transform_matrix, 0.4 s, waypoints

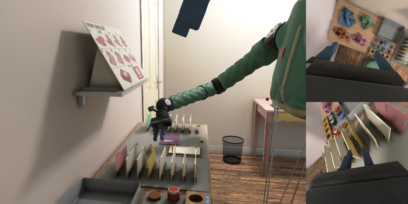R 681 -128 140, 10 77 -63, 87 -37 -32, 30. L 587 762 604, 36 2 -93, 4 -100 0, 110. Base. Camera 599 1050 573, 9 -97 -21, -100 -9 -1
right matrix: 0.483 0.870 0.099 0.681 0.513 -0.373 0.773 -0.128 0.709 -0.322 -0.627 0.140; gripper: 0.030
left matrix: 0.932 0.044 0.361 0.587 0.040 -0.999 0.018 0.762 0.361 -0.002 -0.933 0.604; gripper: 0.110
base: 0.000 0.000 0.000

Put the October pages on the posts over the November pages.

right matrix: 0.120 0.991 0.052 0.745 0.798 -0.127 0.589 -0.056 0.591 -0.029 -0.806 0.139
left matrix: 0.931 0.044 0.361 0.587 0.040 -0.999 0.018 0.762 0.362 -0.002 -0.932 0.604
